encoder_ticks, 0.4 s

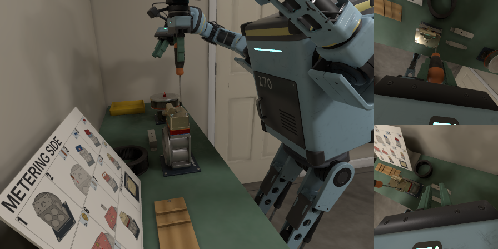R joints 144 73 -102 121 -81 66 18, 466 -282 1212, 54 35 -76, 54 -84 0, 20. L joints 147 0 -105 79 -48 84 76, 414 -66 1214, 1 -2 -100, 7 -100 2, 29. Torso joints 476. Base. Camera 556 735 1276, -19 -92 -35, -98 21 -3
3682,2877,884,3426,1129,2794,2256,20,3719,2052,853,2952,1503,3009,2912,29,476,0,0,2048

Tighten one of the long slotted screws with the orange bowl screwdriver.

3682,2877,885,3425,1129,2794,2256,20,3712,2044,856,2942,1500,3019,2887,11,476,0,0,2048
